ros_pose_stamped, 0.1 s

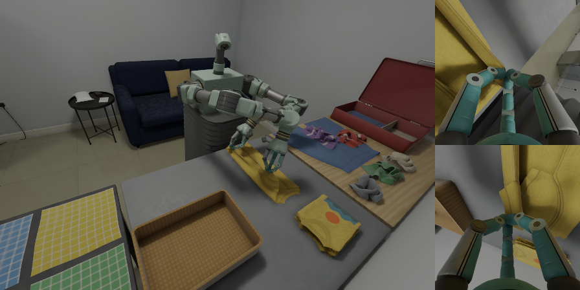R 591 -51 903, 19 -41 -89, 57 79 -24, 0, tips 0 -6 147, 6 1 144, -9 6 146. L 322 -64 855, -1 -68 -73, -1 -73 68, 0, tips 0 6 147, 9 -6 146, -5 -2 146. Base. Camera 946 -623 1492, -64 47 -61, 54 84 8
right_pose: {position: {x: 0.5911, y: -0.0515, z: 0.9034}, orientation: {x: 0.275, y: 0.933, z: -0.172, w: 0.155}}
right_gripper: {position: 0.0000}
right_thumb: {thumb_x: 0.0000, thumb_y: -0.0057, thumb_z: 0.1470}
right_index: {index_x: 0.0058, index_y: 0.0015, index_z: 0.1442}
right_middle: {middle_x: -0.0092, middle_y: 0.0056, middle_z: 0.1464}
left_pose: {position: {x: 0.3217, y: -0.0638, z: 0.8551}, orientation: {x: 0.930, y: -0.006, z: -0.005, w: 0.367}}
left_gripper: {position: 0.0000}
left_thumb: {thumb_x: 0.0000, thumb_y: 0.0061, thumb_z: 0.1470}
left_index: {index_x: 0.0093, index_y: -0.0062, index_z: 0.1462}
left_middle: {middle_x: -0.0053, middle_y: -0.0018, middle_z: 0.1463}
base: {forward: 0.0000, left: 0.0000, turn_left: 0.000}

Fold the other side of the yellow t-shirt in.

right_pose: {position: {x: 0.5913, y: -0.0209, z: 0.8924}, orientation: {x: 0.275, y: 0.925, z: -0.188, w: 0.181}}
right_gripper: {position: 0.0406}
right_thumb: {thumb_x: 0.0000, thumb_y: 0.0252, thumb_z: 0.1235}
right_index: {index_x: -0.0257, index_y: -0.0151, index_z: 0.1147}
right_middle: {middle_x: 0.0265, middle_y: -0.0155, middle_z: 0.1134}
left_pose: {position: {x: 0.3210, y: -0.0507, z: 0.8517}, orientation: {x: 0.915, y: -0.007, z: -0.004, w: 0.404}}
left_gripper: {position: 0.0431}
left_thumb: {thumb_x: 0.0000, thumb_y: -0.0254, thumb_z: 0.1235}
left_index: {index_x: -0.0258, index_y: 0.0151, index_z: 0.1136}
left_middle: {middle_x: 0.0293, middle_y: 0.0165, middle_z: 0.1119}
base: {forward: 0.0000, left: -0.0001, turn_left: 0.000}
